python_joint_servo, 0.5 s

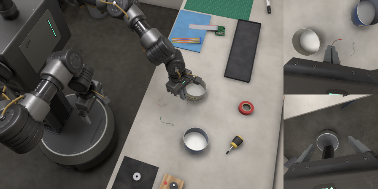R joints 116 27 -94 124 -84 24 -172, 425 -168 176, 0 0 -100, 0 -100 0, 110. L joints 104 -9 -129 42 -57 29 -53, 726 42 83, 26 -7 -96, -41 -91 -4, 2. Torso joints 680. Camera 817 -546 1088, -23 46 -86, 94 34 -6
right.servo_j([2.023, 0.476, -1.635, 2.170, -1.460, 0.413, -3.009])
right.gripper.move(0.110)
left.servo_j([1.810, -0.162, -2.258, 0.736, -0.987, 0.504, -0.922])
left.gripper.move(0.002)
torso.move(0.680)

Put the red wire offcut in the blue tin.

left.servo_j([1.770, -0.178, -2.189, 0.766, -0.767, 0.205, -0.996])
left.gripper.move(0.005)
